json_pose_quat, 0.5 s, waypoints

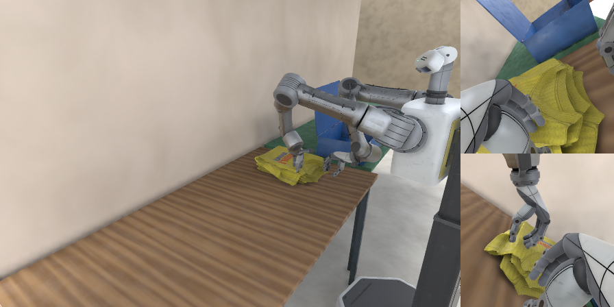R 434 27 92, 37 0 -93, 93 0 37, 29, tips 15 28 135, 25 73 136, 6 73 135, -12 74 131. L 587 82 80, 6 -11 -99, -50 86 -12, 30, tips 15 -28 134, 25 -74 135, 6 -74 136, -12 -74 131. Base. Camera -309 1283 741, 72 -59 -36, -64 -77 -2
{"right": {"position": [0.434, 0.027, 0.092], "rotation": [0.136, 0.696, 0.692, 0.134], "gripper": 0.029, "thumb": [0.015, 0.028, 0.135], "index": [0.025, 0.073, 0.136], "middle": [0.006, 0.073, 0.135], "ring": [-0.012, 0.074, 0.131]}, "left": {"position": [0.587, 0.082, 0.080], "rotation": [0.014, -0.260, 0.964, -0.059], "gripper": 0.030, "thumb": [0.015, -0.028, 0.134], "index": [0.025, -0.074, 0.135], "middle": [0.006, -0.074, 0.136], "ring": [-0.012, -0.074, 0.131]}, "base": [0.000, 0.000, 0.000]}

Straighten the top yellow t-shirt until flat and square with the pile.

{"right": {"gripper": 0.028, "thumb": [0.014, 0.028, 0.134], "index": [0.026, 0.073, 0.136], "middle": [0.007, 0.074, 0.135]}, "left": {"position": [0.590, 0.084, 0.059], "rotation": [0.014, -0.259, 0.964, -0.059], "thumb": [0.014, -0.027, 0.134], "middle": [0.006, -0.073, 0.135]}}
